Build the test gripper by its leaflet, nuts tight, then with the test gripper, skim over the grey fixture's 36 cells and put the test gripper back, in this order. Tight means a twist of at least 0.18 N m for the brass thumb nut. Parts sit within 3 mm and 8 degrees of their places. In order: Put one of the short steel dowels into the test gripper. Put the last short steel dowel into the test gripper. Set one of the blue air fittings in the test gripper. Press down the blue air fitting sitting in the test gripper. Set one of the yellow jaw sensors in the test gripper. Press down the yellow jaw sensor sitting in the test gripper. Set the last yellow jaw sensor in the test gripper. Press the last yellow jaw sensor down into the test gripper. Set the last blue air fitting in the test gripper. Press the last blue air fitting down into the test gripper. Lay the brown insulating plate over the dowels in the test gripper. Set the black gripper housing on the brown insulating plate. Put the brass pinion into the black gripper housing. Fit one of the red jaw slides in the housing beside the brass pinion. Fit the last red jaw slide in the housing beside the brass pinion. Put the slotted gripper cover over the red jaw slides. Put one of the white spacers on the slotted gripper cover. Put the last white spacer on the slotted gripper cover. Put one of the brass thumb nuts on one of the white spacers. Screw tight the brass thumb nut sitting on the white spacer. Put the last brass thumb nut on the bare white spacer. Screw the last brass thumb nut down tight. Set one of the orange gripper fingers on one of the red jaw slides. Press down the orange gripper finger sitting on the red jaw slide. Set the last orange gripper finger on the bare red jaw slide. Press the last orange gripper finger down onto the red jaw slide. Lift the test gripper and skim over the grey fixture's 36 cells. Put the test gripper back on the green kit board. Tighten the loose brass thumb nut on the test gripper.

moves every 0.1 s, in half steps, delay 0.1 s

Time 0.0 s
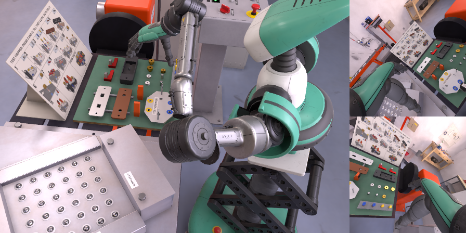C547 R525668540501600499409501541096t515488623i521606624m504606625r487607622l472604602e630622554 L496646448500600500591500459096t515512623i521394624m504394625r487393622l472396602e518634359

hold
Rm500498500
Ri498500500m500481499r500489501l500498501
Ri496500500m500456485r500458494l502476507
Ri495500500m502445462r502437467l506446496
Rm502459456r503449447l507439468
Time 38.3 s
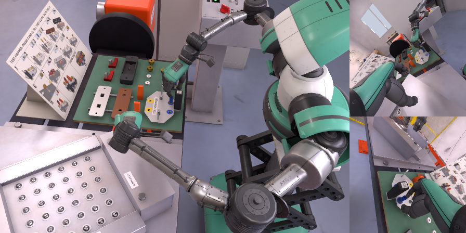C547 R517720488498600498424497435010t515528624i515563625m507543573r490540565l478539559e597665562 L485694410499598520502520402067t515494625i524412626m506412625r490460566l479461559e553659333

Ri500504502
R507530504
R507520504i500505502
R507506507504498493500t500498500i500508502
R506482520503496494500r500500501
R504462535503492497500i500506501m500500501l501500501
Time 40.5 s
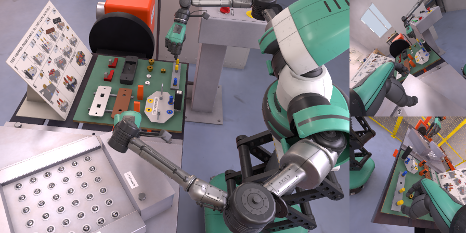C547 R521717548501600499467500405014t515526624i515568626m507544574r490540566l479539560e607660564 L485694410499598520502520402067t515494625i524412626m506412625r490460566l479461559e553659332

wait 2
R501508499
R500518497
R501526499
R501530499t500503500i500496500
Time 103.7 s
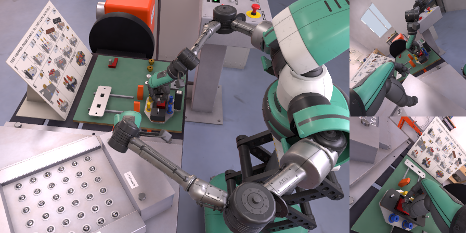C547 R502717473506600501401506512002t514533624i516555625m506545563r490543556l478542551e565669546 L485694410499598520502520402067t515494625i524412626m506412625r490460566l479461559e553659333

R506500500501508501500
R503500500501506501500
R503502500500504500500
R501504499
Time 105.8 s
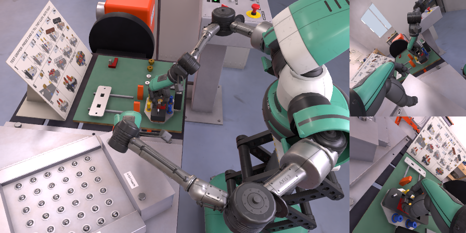C547 R503719473506600502401505515005t515531624i518557626m506545563r490543556l478542551e564670545 L485694410499598520502520402067t515494625i524412626m506412625r490460566l479461559e553659333

R489456517499498501500t500496500i500506500m500500501r500499501l500500501
R474448534t501494500i499509499m500499505r500498504l501498503e514472517
R456462558499498501500t500495500i498509499m500499506r500499503l501497504
R440482576t500499500m500500506r500498506l500499504
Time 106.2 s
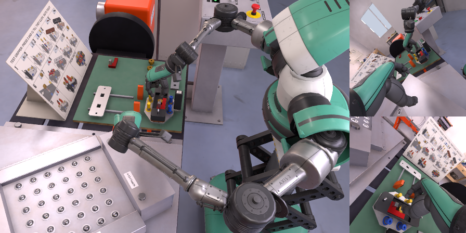C547 R497710479505600501401505513013t515526624i517565625m506544567r490542559l479540554e566665548 L485694410499598520502520402067t515494625i524412626m506412625r490460566l479461559e553659332

R433496586500498500500m500500503r500499504l500500503
R433498586500498503500i499500500m500500502l500500503
R435498585500498503500m500500502r500500502
R435498587500498503500m500500502r500500502l500500502
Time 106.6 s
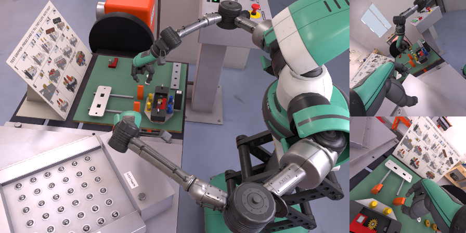C547 R483710498504600501401504512013t515527624i515567625m506544570r490540563l478540557e570665550 L485694410499598520502520402067t515494625i524412626m506412625r490460566l479461559e553659332

R433500586500498503500m500500502r500500502
R433500586500498503500m500500502r500500502l501500501e493494496
R435500585500498503500m500500502
R435500585500498503500m500500502
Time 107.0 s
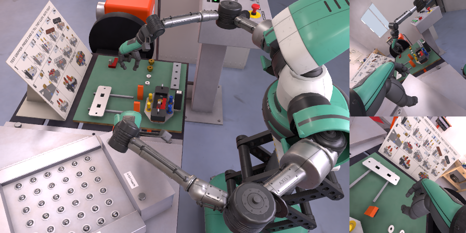C547 R468710516503600500401503510013t515527624i515567625m506544573r490540566l479540559e568665549 L485694410499598520502520402067t515494625i524412626m506412625r490460566l479461559e553659332

R433500583500498503500l500499501
R433500583500498503500
R433502583500498503500
R436510580500498503500
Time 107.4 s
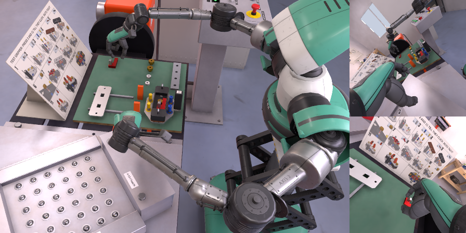C547 R453710534503600499400503508013t515527624i515567625m507543574r490540566l478539560e560665542 L485694410499598520502520402067t515494625i524412626m506412625r490460566l479461559e553659332

R452528559501498504500
R470542535
R486542517
R496530504
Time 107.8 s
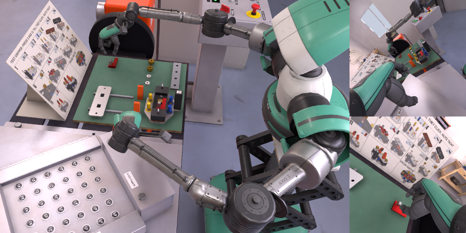C547 R446717543501600499400501507013t515527624i515567625m507543574r490540566l478539560e553668534 L485694410499598520502520402067t515494625i524412626m506412625r490460566l479461559e553659332

R500516500
hold
hold
hold
hold
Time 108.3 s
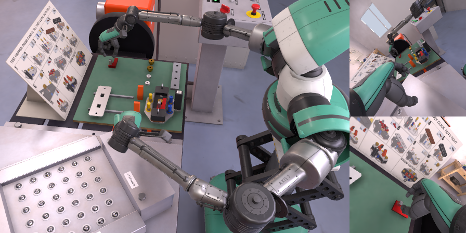C547 R446719543501600500400501507013t515527624i515567625m507543574r490540566l478539560e553669534 L485694410499598520502520402067t515494625i524412626m506412625r490460566l479461559e553659332

R500508500
R501518501
R501528499499498499500
R500532500t500502500i500498500
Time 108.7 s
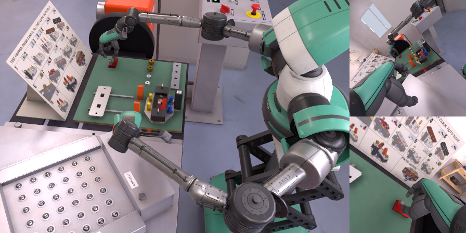C547 R446723543501600499400501507013t515527624i515567625m507543574r490540566l478539560e553670533 L485694410499598520502520402067t515494625i524412626m506412625r490460566l479461559e553659332

R500528500t500505500i500496500
R501518501i500496500
Rt500504500i500496500
R500502500t500504500i500495500
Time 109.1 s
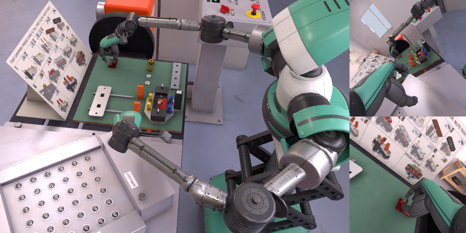C547 R446727543501600499400501507006t515532624i515563625m507544574r490540566l478539560e552672532 L485694410499598520502520402067t515494625i524412626m506412625r490460566l479461559e553659332

Rt500504500
Rt500499500i501495500
Ri501495500
Rt500501500i500499500
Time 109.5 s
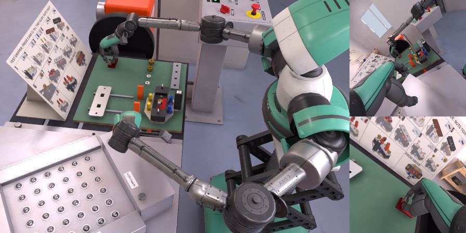C547 R446727543501600499400501507004t515532624i516558626m507544574r490540566l478539560e552672532 L485694410499598520502520402067t515494625i524412626m506412625r490460566l479461559e553659332

Rt501508498i501495498m500500499r500500499l501501499
Rt501513497i501490496m500500497r500500497l501500497
Rt501515495i502487494l501500497
Ri502487495m500500497r500500497l501500497
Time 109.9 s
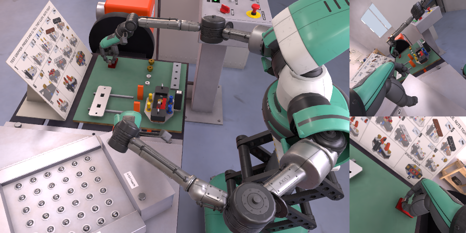C547 R446727543501600499400501507001t515534624i516557625m507544572r490540563l479539557e552672532 L485694410499598520502520402067t515494625i524412626m506412625r490460566l479461559e553659332

R500496500m500500497r500500497l501500497
R501486499i502487495m500500497
R501472499499494501500m500500497r500500497l500500498
R503454500499478501500
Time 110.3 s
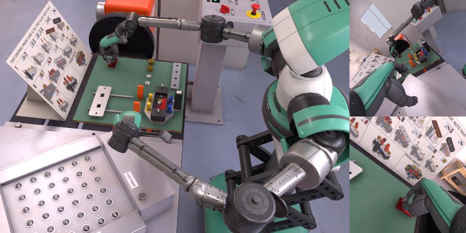C547 R446725543501600499400501505000t515535624i516557625m507544568r490540560l479539554e553671532 L485694410499598520502520402067t515494625i524412626m506412625r490460566l479461559e553659332

R504440499500464500500m500500497r500501497l500500498
R510434490500452500500
R520438480500444500500
R530454470500442500500m500500497r499501498l500501499e503478506
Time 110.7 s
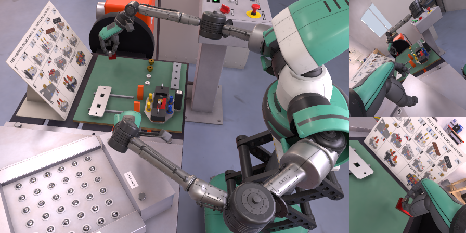C547 R448712541501600499404500472000t515535624i516557625m507544565r490541558l479539553e551666531 L485694410499598520502520402067t515494625i524412626m506412625r490460566l479461559e553659332

R540472463500442500500
R544488462500442500500
R543496461499442499500m500501499r500502499l500501499
R543500461500442497500
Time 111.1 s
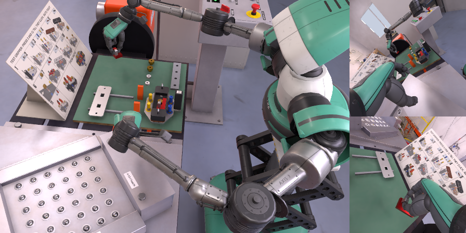C547 R456708534500600500425500434001t515535624i516557625m507544563r490542556l478540552e553665534 L485694410499598520502520402067t515494625i524412626m506412625r490460566l479461559e553659333

R541500462500442497500
R540500463499442499500
R538500462499440499500
R540502463501440499500
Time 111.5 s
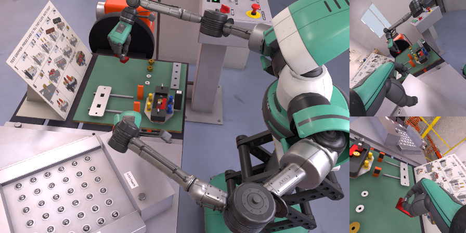C547 R464708526500600500459500409001t515535624i516557625m507545563r490543556l478541551e551666532 L485694410499598520502520402067t515494625i524412626m506412625r490460566l479461559e553659333

R540500463501442499500
R540500463500442497500
R540500463500442497500
R538500462500442497500
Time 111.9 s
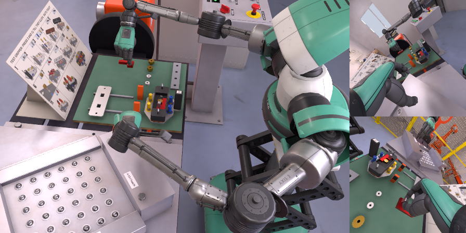C547 R473708518500600500502500400001t515535624i516557625m507545563r490543556l478541551e549665528 L485694410499598520502520402067t515494625i524412626m506412625r490460566l479461559e553659333

R538502465500442497500
R540500463500442497500e494498489
R540500463501442499500e497500494
R540500463501442499500e499504496
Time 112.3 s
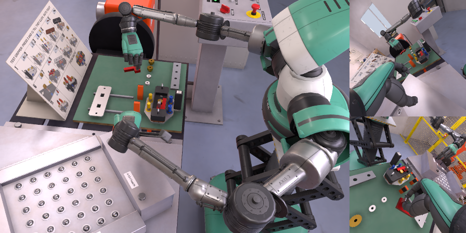C547 R480708511499600500543500410001t515535624i516557625m507545563r490543556l478541551e548666526 L485694410499598520502520402067t515494625i524412626m506412625r490460566l479461559e553659333

R541502462500442497500e499502496
R543500461500442497500e501488504
R543498461501442499500e504474510
R545502461501442499500e504472510
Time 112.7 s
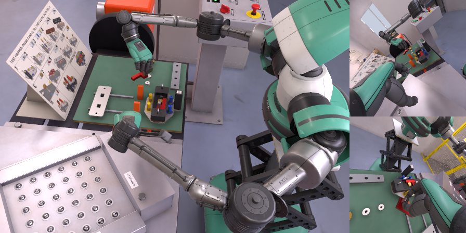C547 R489708502500600500577500437001t515535624i516557625m507545563r490543556l478541551e548663527 L485694410499598520502520402067t515494625i524412626m506412625r490460566l479461559e553659333

R547502456500442497500e506472506
R550502454500444497500e506474506
R551504452500444497500e503478503
R548510458500452497500e501482501
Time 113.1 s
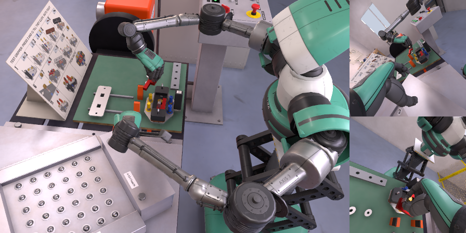C547 R500708493500600500597500475001t515535624i516557625m507545563r490543556l478541551e549658528 L485694410499598520502520402067t515494625i524412626m506412625r490460566l479461559e553659333

R540518463500462500500e500486500
R524524479500478500500e499490499
R510524493e497496497
R501514499
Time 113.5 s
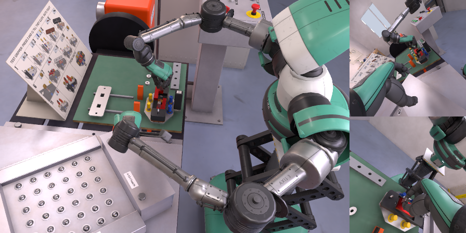C547 R505713488500600500600500493001t515535624i516557625m507545563r490543556l478541551e549656528 L485694410499598520502520402067t515494625i524412626m506412625r490460566l479461559e553659333

R500504500
hold
hold
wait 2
R501502499497498500500
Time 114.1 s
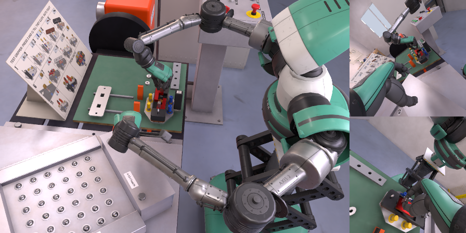C547 R505714488500600500600500492001t515535624i516557625m507545563r490543556l478541551e549656528 L485694410499598520502520402067t515494625i524412626m506412625r490460566l479461559e553659332

R503506500497496500500
R504508499496496501500
R504508499496496501500
R503506500
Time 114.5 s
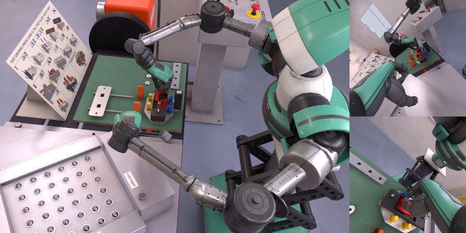C547 R506716488500600497600500495001t515535624i516557625m507545563r490543556l478541551e549657529 L485694410499598520502520402067t515494625i524412626m506412625r490460566l479461559e553659332

R500504500
R500504500500502500500
R500504500500504500500
R497502500500506500500
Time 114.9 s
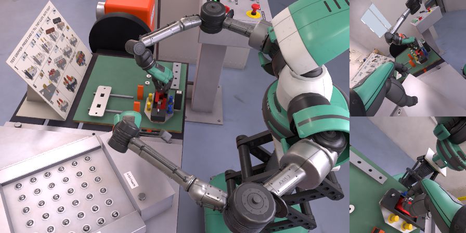C547 R506717488500600497600500494001t515535624i516557625m507545563r490543556l478541551e550658529 L485694410499598520502520402067t515494625i524412626m506412625r490460566l479461559e553659332

R497500500500508500500
R497500500500508500500
R497500500500508500500
hold
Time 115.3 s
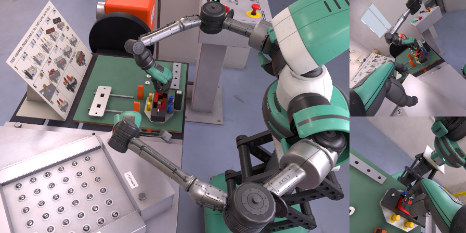C547 R505717488500600497599500488001t515535624i516557625m507545563r490543556l478541551e550658529 L485694410499598520502520402067t515494625i524412626m506412625r490460566l479461559e553659332

R500502500
R501506501500498500500
R501508501501496501500
R501508501
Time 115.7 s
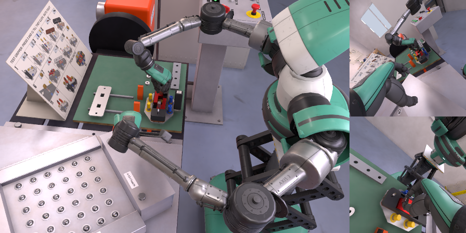C547 R505718488500600497599500489001t514535624i516557625m507545563r490543556l478541551e549659529 L485694410499598520502520402067t515494625i524412626m506412625r490460566l479461559e553659332

R501508501500498500500
R501506501
R501504501
hold
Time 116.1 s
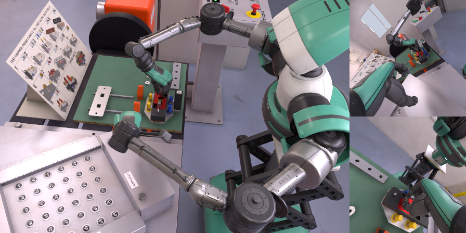C547 R505720488500600497600500490001t514535624i516557625m507545563r490543556l478541551e549659529 L485694410499598520502520402067t515494625i524412626m506412625r490460566l479461559e553659332

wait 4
Rt501507498i501494498
R500498500t501500500i500499500
Rt500499500i500501500
R500496500t500499500i500502500
R500488500t500498500i500502500
R500476500500506500500t500501500i500499500
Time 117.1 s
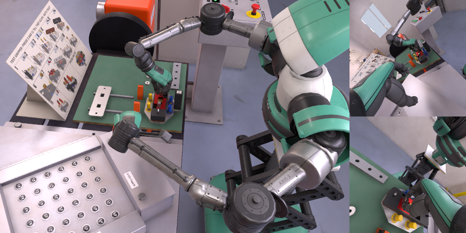C547 R505719488500600497600500490004t514533624i516559625m507545563r490543556l478541551e550659529 L485694410499598520502520402067t515494625i524412626m506412625r490460566l479461559e553659332

R486470500500522500500t500496500i499505500m500500501r500499501l500500501e503486500
R470470498500540500500t500490500i499511500m500499505r500498504l500500503e496486493
R459480496500550500500t500484500i499517500m500499504r500499503l500499503
R453490496500554500500t501481500i500519500m499499507r500499506l501498505
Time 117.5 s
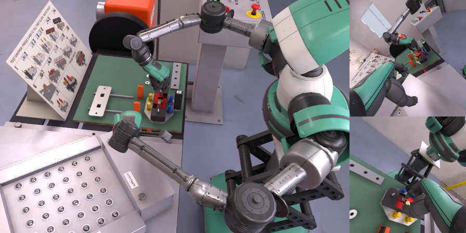C547 R501713488500600498595500470014t514526624i515566625m507544566r490542558l478541553e549657528 L485694410499598520502520402067t515494625i524412626m506412625r490460566l479461559e553659333

R452494497500556500500t501482500i500518500m499499507l500500503
R455498497500558503500m500500506r500500504l500500503
R460500497500558503500t500494500r500500502l500500502e501500504
R462498498501556501500r500500502e501498504
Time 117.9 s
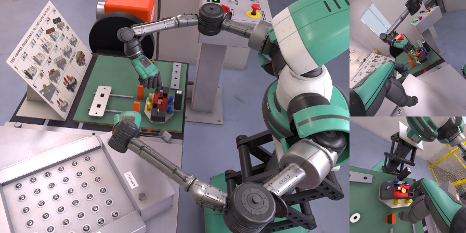C547 R491713487499600498575500433043t515507624i515587625m506543573r490541563l478540557e548658527 L485694410499598520502520402067t515494625i524412626m506412625r490460566l479461559e553659332

R460498497500556500500m500500501l501500501e506500506
R460502497499556501500r500500502l501500501e510502513
R462500498500556503500r500499501e511498517
R465498498501556501500r500499501l500500501
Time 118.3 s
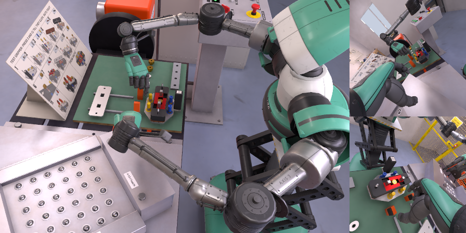C547 R482713486499600500541500409045t515506624i515587625m506544574r490541565l479539559e549658528 L485694410499598520502520402067t515494625i524412626m506412625r490460566l479461559e553659333

R465498498499558501500
R463500497499558501500
R463498497500556503500
R465498496501556501500e511488517
